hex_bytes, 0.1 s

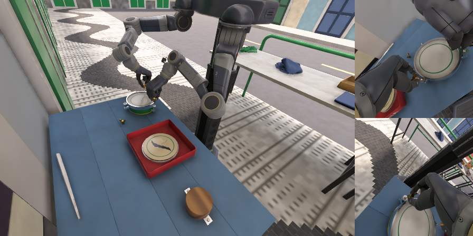R -169 475 877, 0 100 0, 79 0 61, 1, tips 15 34 124, 17 57 125, 7 45 62, -10 42 56, -22 42 51. L -94 476 733, 0 100 0, 91 0 40, 1, tips 16 -35 123, 16 -58 125, 6 -45 63, -10 -43 56, -22 -42 51. Base. Camera 577, 4 64 77, 100 -7 0

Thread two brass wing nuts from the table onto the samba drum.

7FB80783C800800800FFF8008008008008008008008008008008008008008008008037F583F800800800FFF800800800800800800800800800800800800800800800800800800
